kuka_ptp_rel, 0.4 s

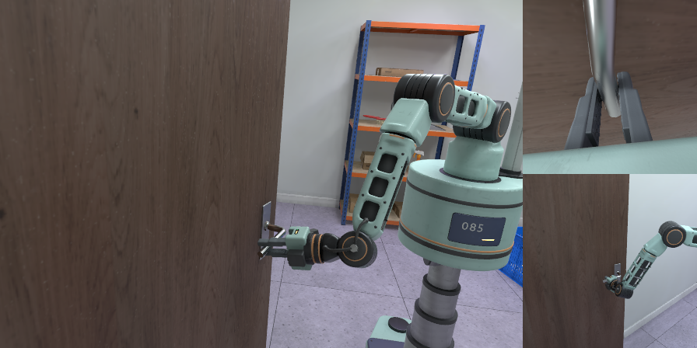R joints 40 74 3 77 -109 69 49, 460 -603 1005, -23 -95 -21, -17 25 -95, 16. Torso joints 324. Camera 1245 -501 1416, -95 -12 -28, -14 99 6

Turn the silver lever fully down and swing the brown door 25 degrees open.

PTP_REL {A1 -2.69, A2 -0.36, A3 1.47, A4 -0.24, A5 4.03, A6 4.18, A7 3.87}
GRIP(0.0)
